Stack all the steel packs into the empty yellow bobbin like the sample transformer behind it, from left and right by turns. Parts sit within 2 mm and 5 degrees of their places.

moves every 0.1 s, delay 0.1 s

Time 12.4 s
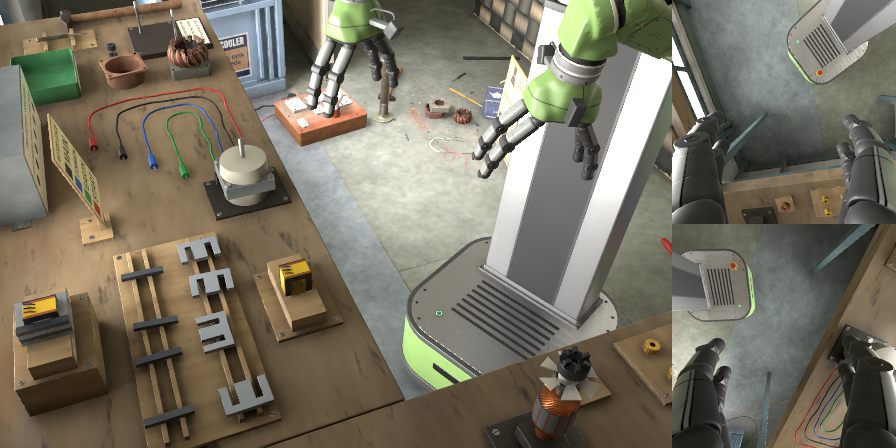C543 R505641479500600491429493429126t518426647i518574647m482574647r482426647e556606535 L567641432490599509599509510126t518574647i518426647m482426647r482574647e631605470

R501499501 L501499501
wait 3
R498499502500501500500 L499500499499503500500t500497500i500504500m500504500r500496500
R496499504500502500500 L498499497497507499500t500491500i500509500m500509500r500491500
R493499508499504501500e499499500 L497499495495512498500t500488500i500512500m500512500r500488500e494501496
R490498511499505501500 L496499494494517497500t500490500i500511500m500511500r500489500e491503494
R487497514499506501500 L494499492493521496500t500493500i500511500m500511500r500489500e489502494
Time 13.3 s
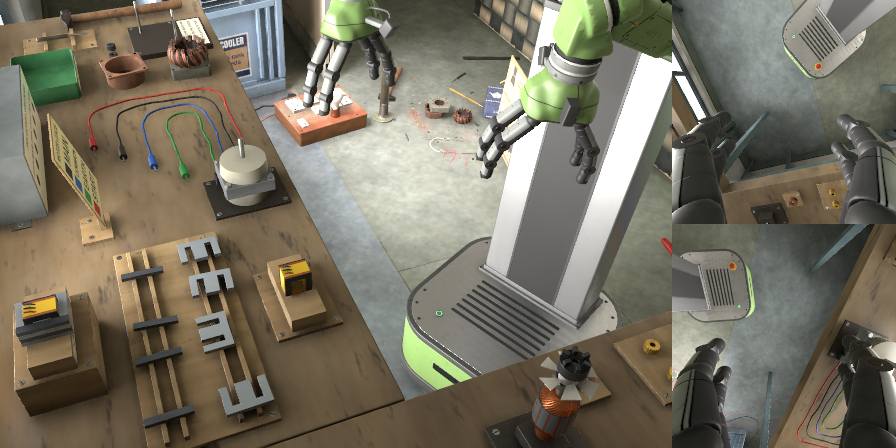C543 R503640480500600490427493432126t518426647i518574647m482574647r482426647e556606535 L566640431492600506600508500114t518565647i518435647m482435647r482565647e629605469

R486497515499507501500 L493498490492523496500t500494500i500511500m500511500r500489500e489498494
R501499501500500500500 L501499501500500500500t500495500i500511500m500511500r500489500
Lt500494500i500511500m500511500r500489500
L504500503t500493500i500511500m500511500r500489500
Lt500492500i500504500m500504500r500496500
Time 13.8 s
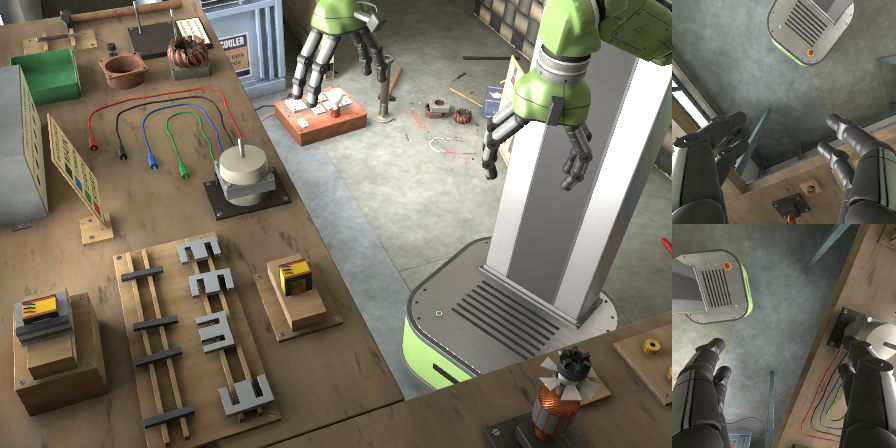C543 R500640483499599490424492435126t518426647i518574647m482574647r482426647e556606535 L565640429496600502599504484087t518555647i518452647m482452647r482548647e627606468

R500500500 Lt500491500i500504500m500504500r500496500
Lt500491500
Lt500499500i500509499m500509499r500491499
Lt500491499i500521497m500521497r500479497
R501499500 L501500500499501500500t500499500i500502500m500502500r500498500
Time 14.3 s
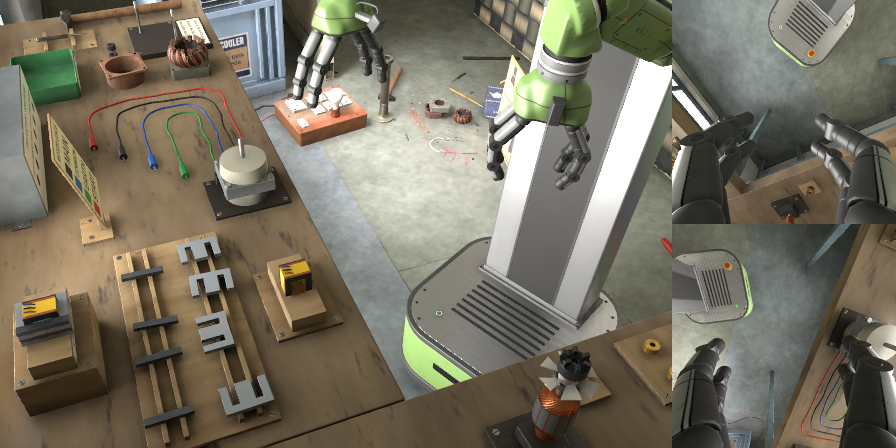C543 R500640483499599490424492435126t518426647i518574647m482574647r482426647e556606535 L565640429496600502599504484067t518543647i518460647m482460647r482540647e627606468

R498498498 L500500499499504499500t500499500i500493501m500493501r500507501
R493497496499500501500 L498499497498508498500t500502500
R487495493498501502500e490504492 L496499495496513497500i500494500m500494500r500506500
R483494493498502502500e487505490 L495499493494517497500
R479493496499503502500e492501494 L494499491494521495500e490501496
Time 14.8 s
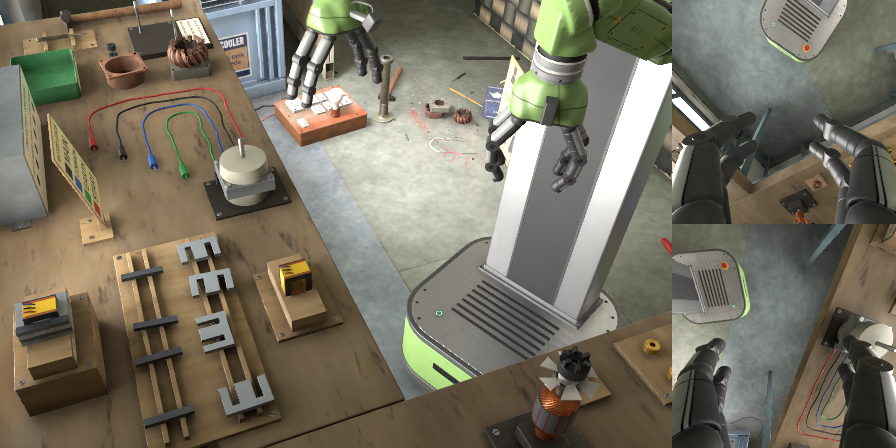C543 R496639480497599488424490436126t518426647i518574647m482574647r482426647e552607532 L564640427499600498595500469065t518541647i518460647m482460647r482540647e625605467

R477492500499504503500 L493498491494523494500e487501495
R476492504498505503500 L493499491494523494500e488498496
R478493509498506502500 L494500491494523493500e489498497
R480494513499507502500 L494499491494523492500e489499496
R481495515499507502500 L493499491494523492500e489500497
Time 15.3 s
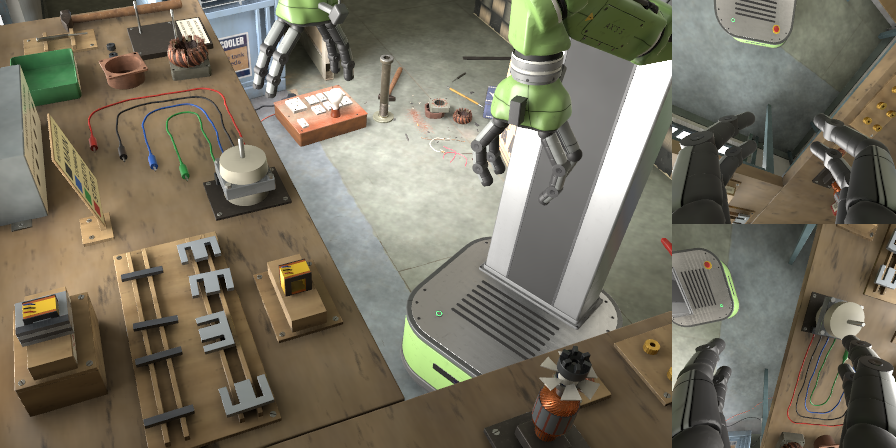C543 R484635481493599486420486442126t518426647i518574647m482574647r482426647e547605530 L560640422507599487576486437065t518541647i518459647m482459647r482541647e620604464

R482496517499507502500 L493499490495523492500e489499497
R484496519500507501500 L494499490496522491500e489499497
R486496520500507501500 L494499490496522490500e489501497
R487497521500507501500 L494499491496522490500
R488497522500508501500 L494499491496522489500
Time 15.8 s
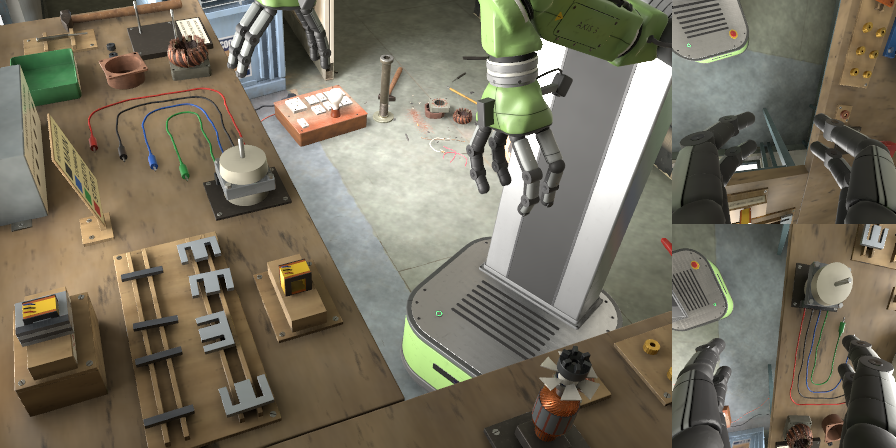C543 R474633490489598486413484453126t518426647i518574647m482574647r482426647e543605531 L556640416516595474540470413065t518541647i518459647m482459647r482541647e614604463

R489497522500508502500 L494499491496522489500
R490498523500507502500 L494499491497522489500
R491498524500507501500 L494499490497521488500
R492498524500507500500 L494500490497521487500
R493498523500507501500 L493500491498521487500
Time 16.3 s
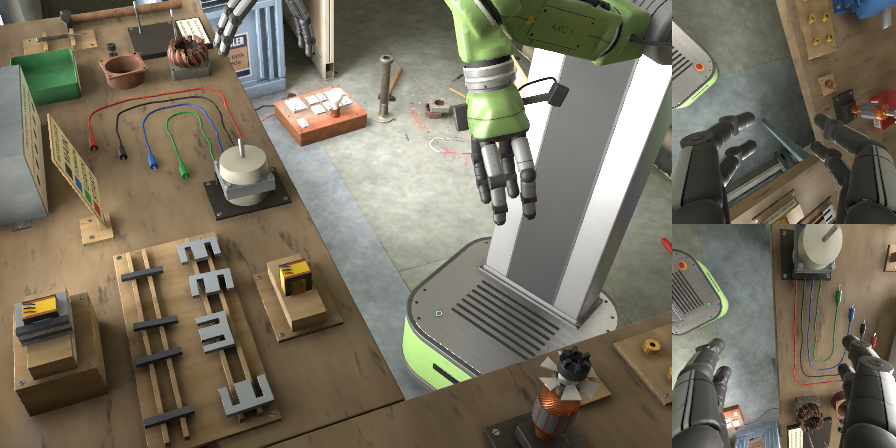C543 R467632502485598487408481466126t518426647i518574647m482574647r482426647e542606533 L553640410523589461495461408065t518541647i518459647m482459647r482541647e609602462

R494498524500507501500 L493499491498520486500
R495498524501508501500 L495499490498520486500
R495498525501508501500 L495500490499520485500
R496499525500507500500 L494500491499519485500
R497499525500507500500 L494499491499519485500
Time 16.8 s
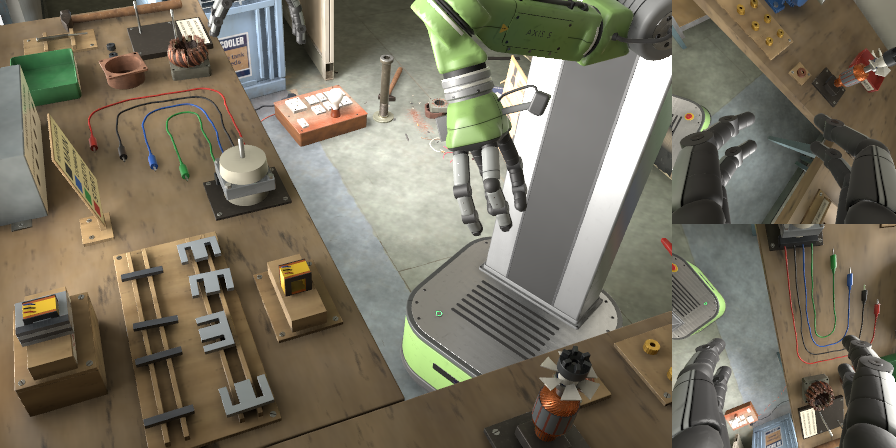C543 R463632515482598489404480479126t518426647i518574647m482574647r482426647e541606536 L549640404529581449451467419065t518541647i518459647m482459647r482541647e603600461

R498498524500507501500 L494499490499519484500
R499498522501506501500 L495500490499518483500
R499499518501505500500 L495500491499517484500
R500499513500504500500 L495499492499515485500
R501499508 L496500493500513487500
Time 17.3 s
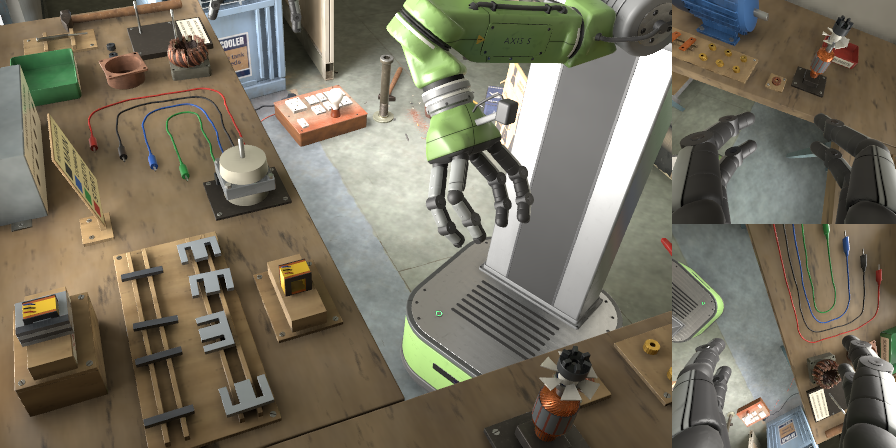C543 R461632527481598492402480490126t518426647i518574647m482574647r482426647e541606538 L545639399533571438420487442065t518541647i518459647m482459647r482541647e599598461

R501499503500501500500 L498500495500509491500
L499499497500505494500
hold
L502500499500501500500
L502500500
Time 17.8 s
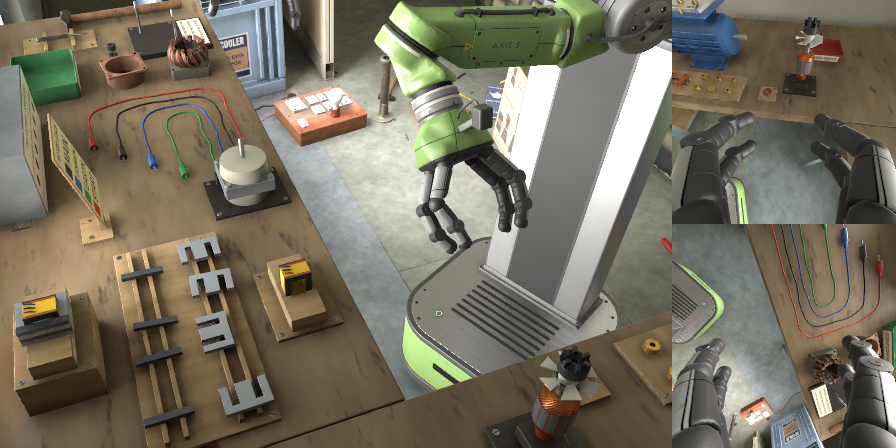C543 R461632530481598492402480493126t518426647i518574647m482574647r482426647e541606539 L544639396535566433411501454065t518541647i518459647m482459647r482541647e596597460

hold
hold
hold
R502498500 L503499500
R503498500
hold
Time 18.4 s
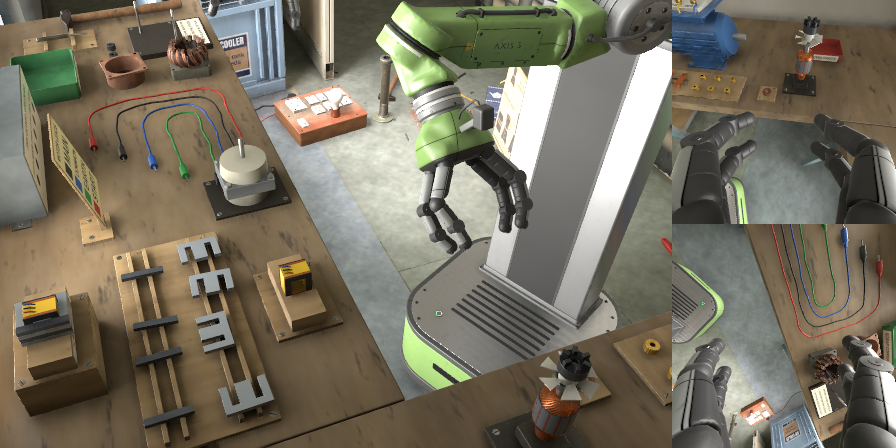C543 R461631529481598492402480493126t518426647i518574647m482574647r482426647e541606539 L544639396534566433411500455065t518541647i518459647m482459647r482541647e597597461

hold
hold
B501500500
B507498499
B515494497
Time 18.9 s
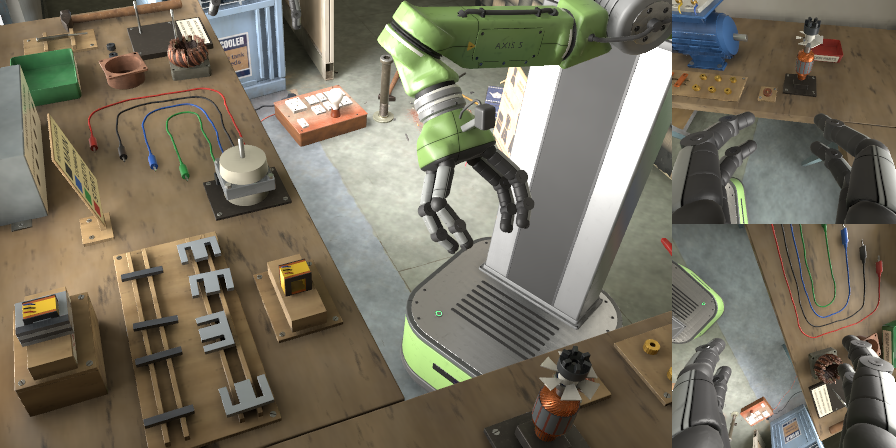C543 R461631529481598492402480493126t518426647i518574647m482574647r482426647e541606539 L544639396534566433411500455065t518541647i518459647m482459647r482541647e597597461

B525491496
B533488494
B541486493
B546483492
B551481492
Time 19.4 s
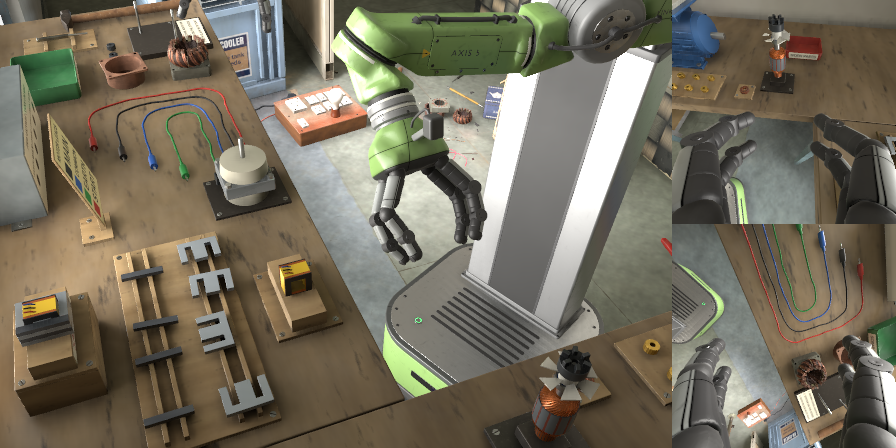C543 R446631525481598492402480495126t518426647i518574647m482574647r482426647e528606534 L526639390532566432410500457065t518541647i518459647m482459647r482541647e582597454

B554480491
B556480490
B556480490
B554481491
B551482491
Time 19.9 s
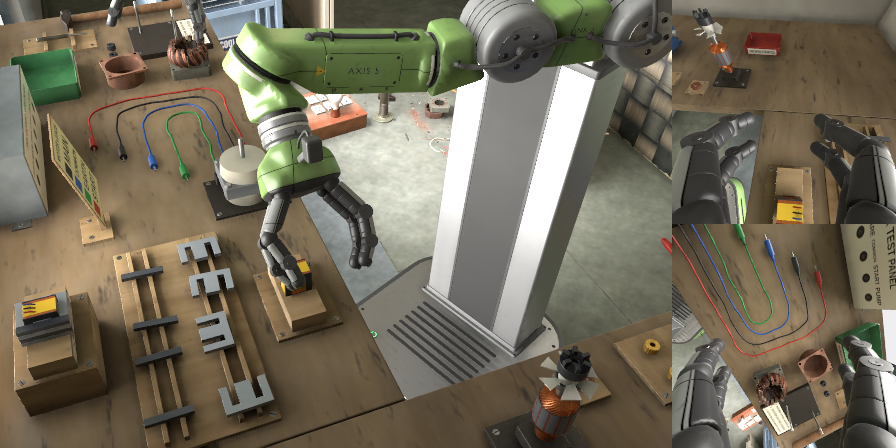C543 R417631517481598493402480498126t518426647i518574647m482574647r482426647e501606523 L492639379530566431408500460065t518541647i518459647m482459647r482541647e552597442

B547483492
B542485493
B534488494
L503499500 B526491495
B518494497
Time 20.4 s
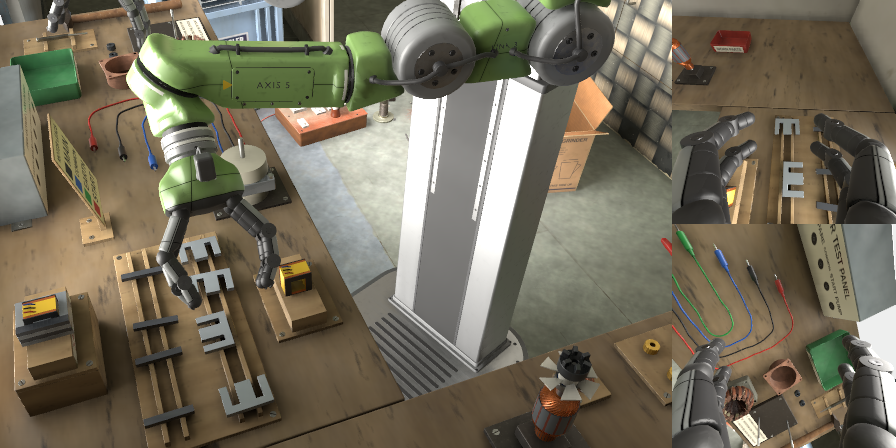C543 R395632512481598493402481501126t518426647i518574647m482574647r482426647e478606515 L467639372529566430407500462065t518541647i518459647m482459647r482541647e527597433

B509497499
hold
hold
hold
hold
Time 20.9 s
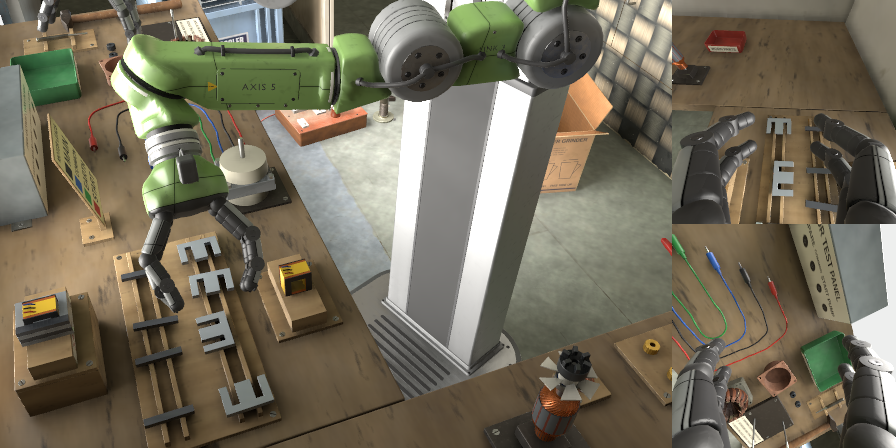C543 R393631511480598493402480501126t518426647i518574647m482574647r482426647e474606514 L464639371528566430407500463065t518541647i518459647m482459647r482541647e522597431

hold
hold
hold
hold
hold
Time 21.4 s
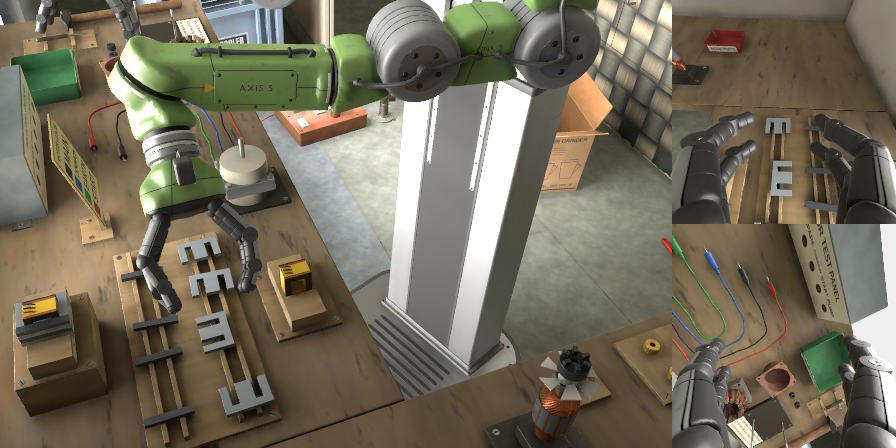C543 R392632511480598493402480501126t518426647i518574647m482574647r482426647e473606514 L463639371528566430407500463065t518541647i518459647m482459647r482541647e522597431

L504501496
L507504490
L512508481
L516512474
L518516471
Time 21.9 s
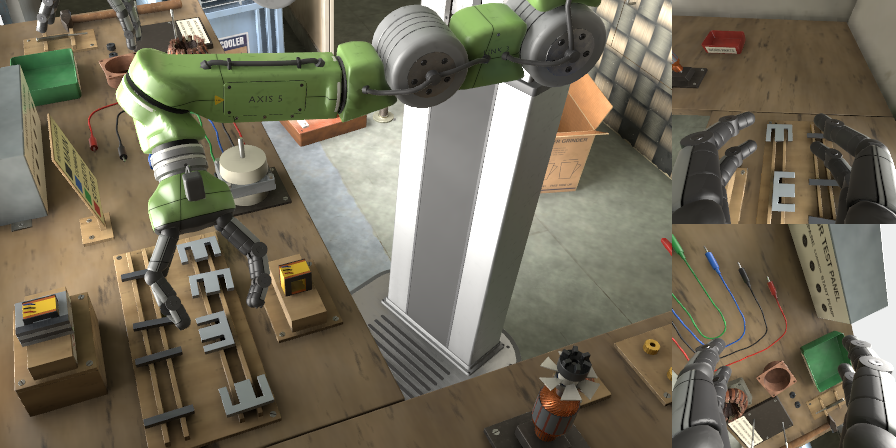C543 R393631511480598493402480501126t518426647i518574647m482574647r482426647e473606514 L467642365528566430407500463065t518541647i518459647m482459647r482541647e523599430

L518520473
L513523481500500501500
L508524489
L504520495
L502516499
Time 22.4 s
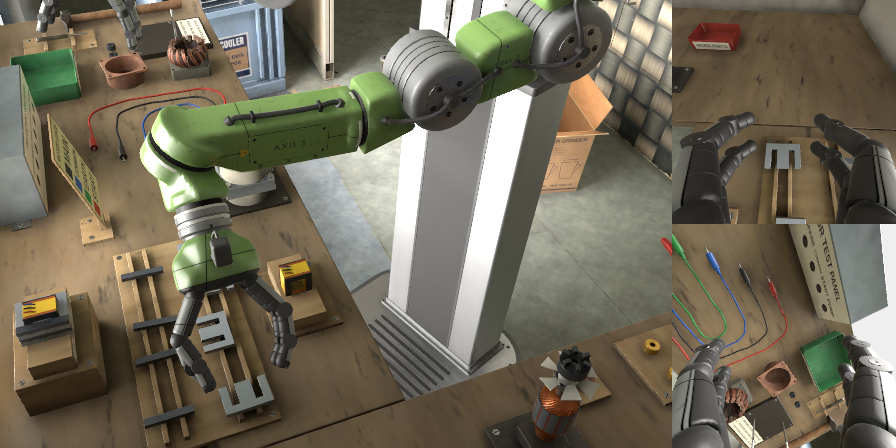C543 R393631511480598493402480501126t518426647i518574647m482574647r482426647e473606514 L473653355528566431407500462065t518541647i518459647m482459647r482541647e527605426

L501510501
L501505501
L501502500
hold
hold
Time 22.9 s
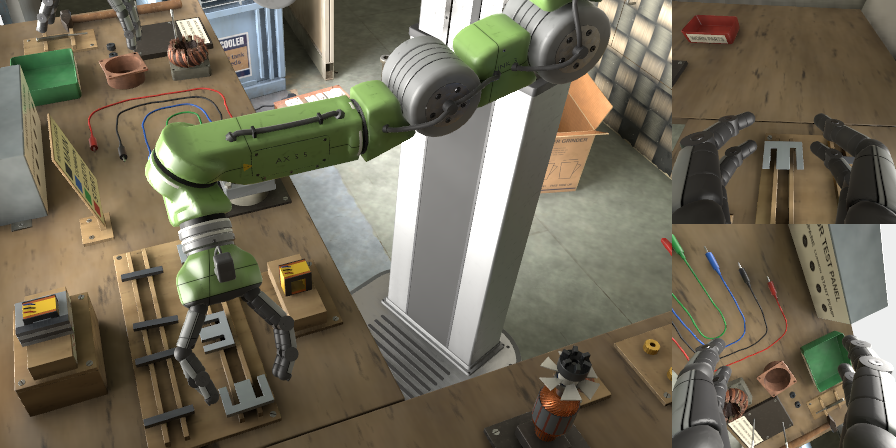C543 R393631511480598493402480501126t518426647i518574647m482574647r482426647e473606514 L473657355528566430407500463065t518541647i518459647m482459647r482541647e527607426

hold
L501506501
L501512501
L501515501
L501516500
L501513500
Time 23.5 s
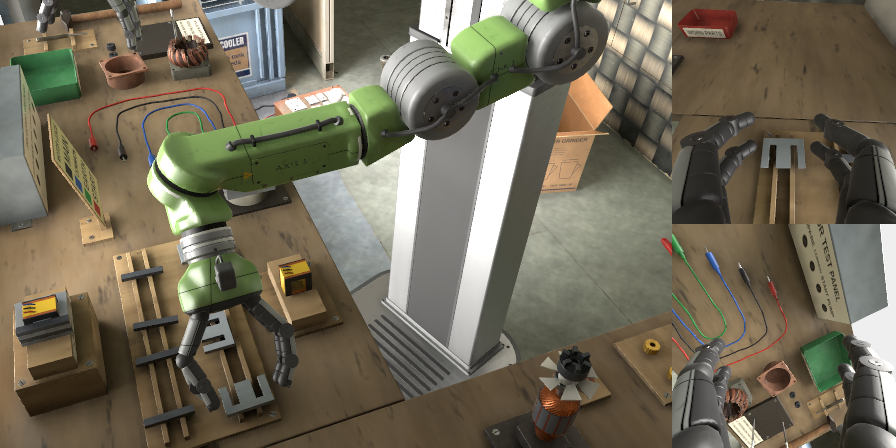C543 R393631511480598493402480501126t518426647i518574647m482574647r482426647e473606514 L473662355528566430407500462065t518541647i518459647m482459647r482541647e527609426

L501508500
hold
hold
hold
Lt500495500i500505500m500505500r500495500
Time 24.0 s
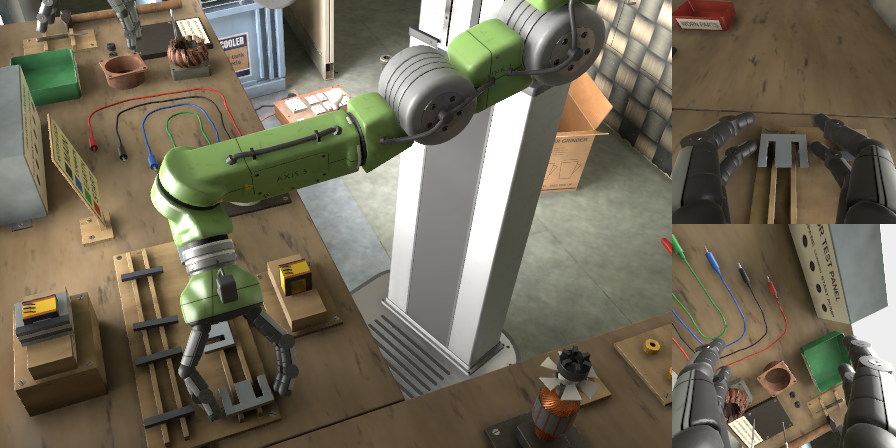C543 R393631511480598493402480501126t518426647i518574647m482574647r482426647e473606514 L473666355528566430407500462065t518541647i518459647m482459647r482541647e526610426

hold
Lt500495500i500505500m500505500r500495500
Lt500495500i500505500m500505500r500495500
Lt500494499i500508499m500509499r500492499
Lt500488497i500518496m500519496r500481496
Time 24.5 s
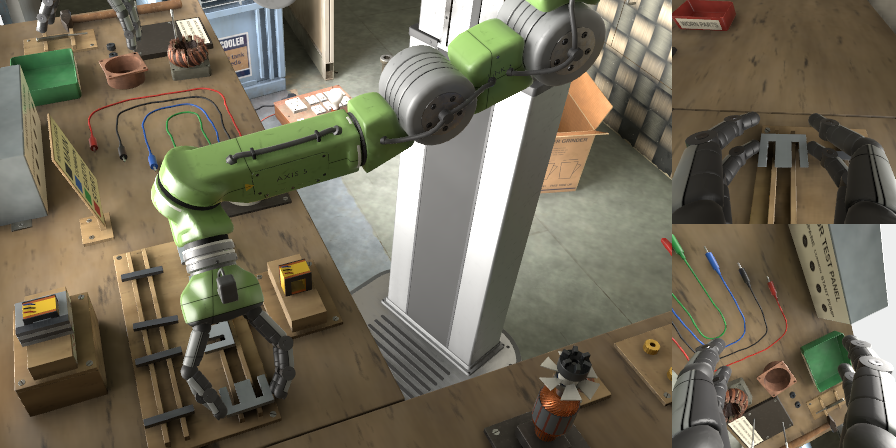C543 R393631511480598493402480501126t518426647i518574647m482574647r482426647e473606514 L473666355528566430407500463049t518533646i518467646m482465647r482535647e526610426

Lt500484496i500524493m500526493r500474493
Lt500503501i500495501m500502500r500498500
Lr500498500
Li500485504
L502496501m500504500r500496500
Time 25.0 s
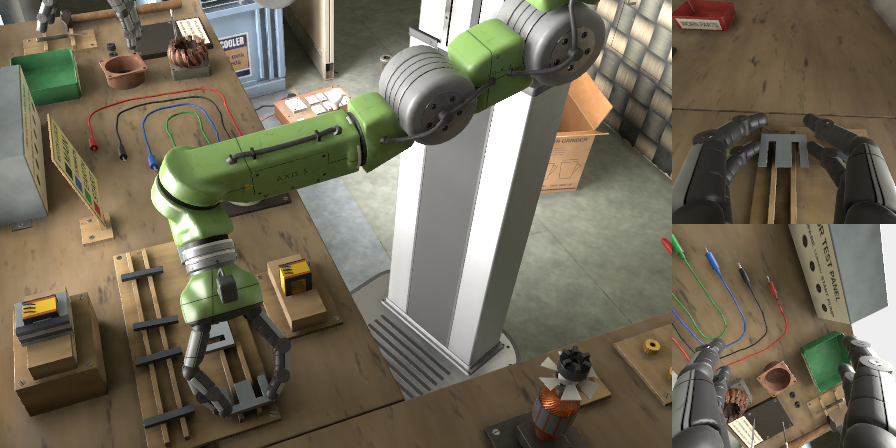C543 R393631511480598493402480501126t518426647i518574647m482574647r482426647e473606514 L473666355528566430407500463043t518530646i518471646m482465647r482535647e526610426

L502489500
L506485507m500505500r500495500
L514486521m500506499
L523490534r500494499
L529494543500501500500m500506499
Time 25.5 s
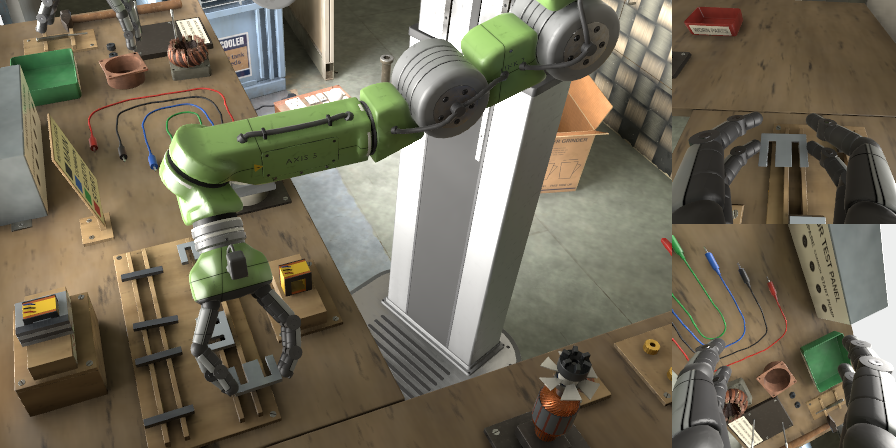C543 R393631511480598493402480501126t518426647i518574647m482574647r482426647e473606514 L477660361527566430407499463048t518532646i518468647m482465647r482535647e531609429

L530498544m500506499r500493499
L527500540500500499500m500507499r500493499e530506513
L520501532r500492499
L513503524m500508499
L506504516
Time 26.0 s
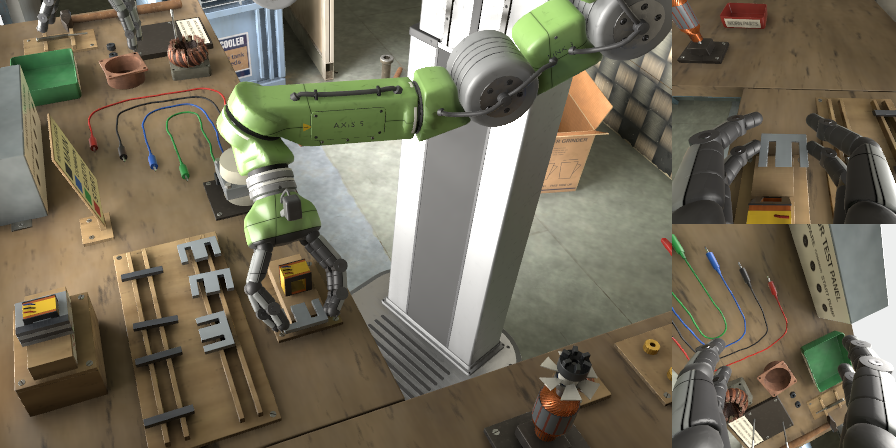C543 R393631511480598493402480501126t518426647i518574647m482574647r482426647e473607514 L489660381526566430407499464048t518532646i518468647m482465647r482535647e548610437

L502504510r500491498
L501503505m500509498
L501501502
Lm500510498r500490498
hold
Lm500510498
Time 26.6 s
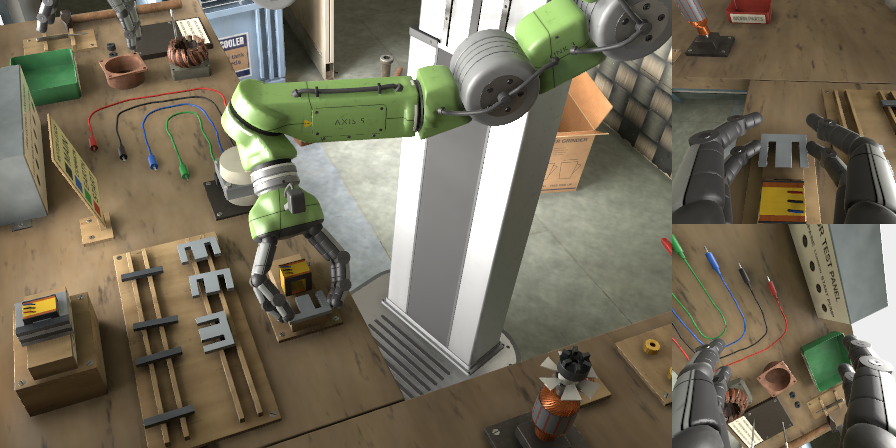C543 R393631511480598493402480501126t518426647i518574647m482574647r482426647e473607514 L490661385527566430407500464048t518532646i518468647m482466647r482534647e549610437

Lm500511498r500489498
hold
hold
Lm500512498r500488498
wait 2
L500499502m500513498r500487498
L500500504
L499500505
L499500505m500514497r500486497
L500500504
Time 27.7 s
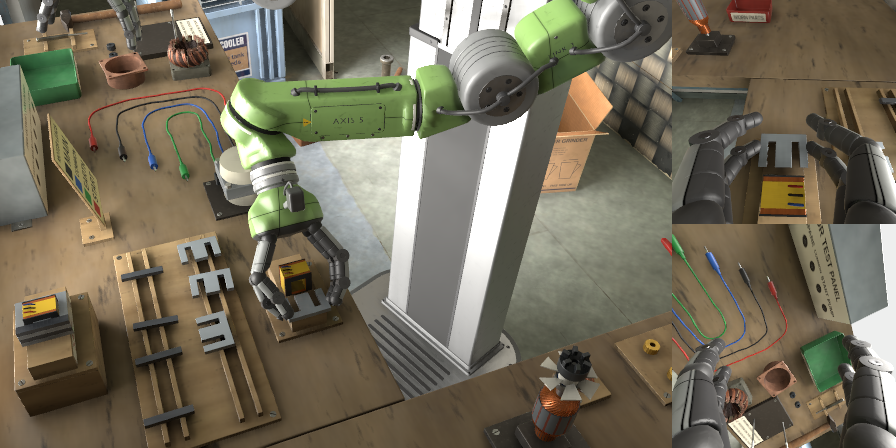C543 R393631511480598493402480501126t518426647i518574647m482574647r482426647e473607514 L489662386527566430407500464048t518532646i518468647m482466647r482534647e549610438

L500500504
L500500505m500515497r500485497
L499499505
L499499505
L499499506
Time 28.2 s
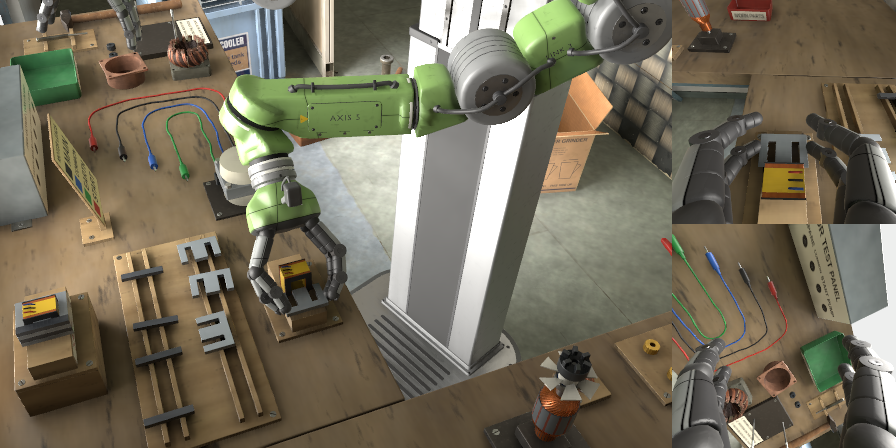C543 R393631511480598493402480501126t518426647i518574647m482574647r482426647e473607514 L489662389527566430407500464048t518532646i518468647m482466647r482534647e548610438

L499500506m500516497r500484497
L499500505
L500499505
L499499505m500517497r500483497
L499499505
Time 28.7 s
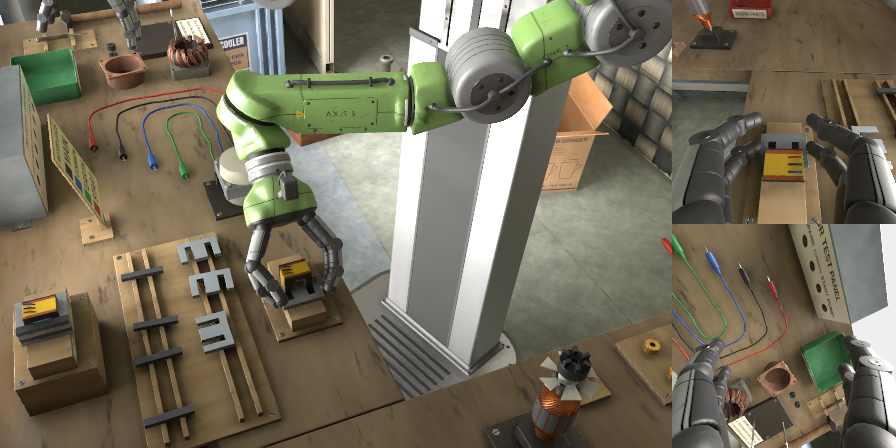C543 R393631511480598493402480501126t518426647i518574647m482574647r482426647e473607514 L487662392527566430407500464048t518532646i518468647m482466647r482534647e547610438

L499499506r500483496
L499499506
L500500504m500518496r500482496
L501501502
L501502501
